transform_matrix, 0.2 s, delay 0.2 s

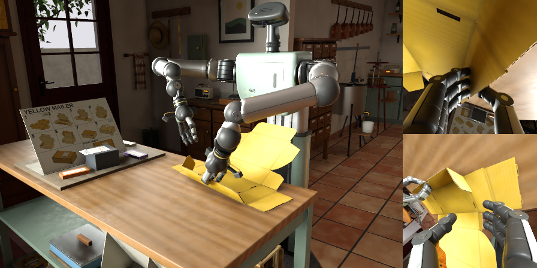R 429 -163 141, 6 47 -88, -47 -77 -44, 50, tips 0 -35 145, 23 33 147, 0 33 147, -23 33 146. L 568 44 50, -21 -53 -82, 97 -1 -25, 0, tips 0 11 145, 23 -7 146, 0 -5 146, -23 -4 144. Base. Camera 1420 765 510, -72 -64 -25, -66 75 -3
right matrix: 0.880 -0.470 0.062 0.429 -0.442 -0.766 0.468 -0.163 -0.173 -0.439 -0.882 0.141; gripper: 0.050; thumb: 0.000 -0.035 0.145; index: 0.023 0.033 0.147; middle: 0.000 0.033 0.147; ring: -0.023 0.033 0.146
left matrix: -0.125 0.969 -0.214 0.568 0.846 -0.009 -0.534 0.044 -0.519 -0.248 -0.818 0.050; gripper: 0.000; thumb: 0.000 0.011 0.145; index: 0.023 -0.007 0.146; middle: 0.000 -0.005 0.146; ring: -0.023 -0.004 0.144
base: 0.000 0.000 0.000

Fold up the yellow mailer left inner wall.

right matrix: 0.983 -0.173 0.069 0.418 -0.185 -0.869 0.459 -0.199 -0.019 -0.464 -0.886 0.125; thumb: 0.000 -0.034 0.145; index: 0.023 0.032 0.147
left matrix: -0.127 0.969 -0.210 0.567 0.844 -0.005 -0.536 0.043 -0.521 -0.246 -0.817 0.048; thumb: 0.000 -0.010 0.133; index: 0.023 -0.001 0.144; middle: 0.000 0.008 0.140; ring: -0.023 0.008 0.138
